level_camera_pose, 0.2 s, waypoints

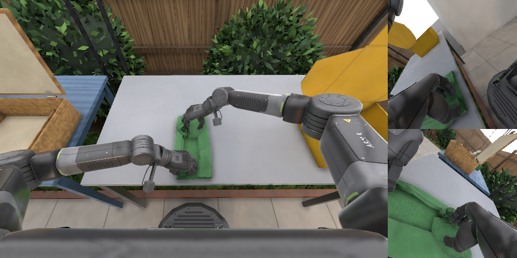R -1 590 418, -4 100 1, -99 -4 11, 34, tips 15 22 125, 21 71 126, 4 72 125, -12 72 121, -28 74 109. L -40 604 203, 4 100 0, -100 4 -9, 33, tips 15 -23 124, 21 -70 125, 4 -71 125, -13 -71 121, -28 -73 109. Base. Head 0 54. Camera 632, 0 82 57, 100 0 0
R500647354496600501401496511034t500500500i500500500m500500500r500500500l500500500 L490651301504600500400504491033t500500500i500500500m500500500r500500500l500500500 B500500500 E500500

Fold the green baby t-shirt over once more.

R500647354503600500400503509034r500499500 L491651301510600501401510492033t500501500 E500499
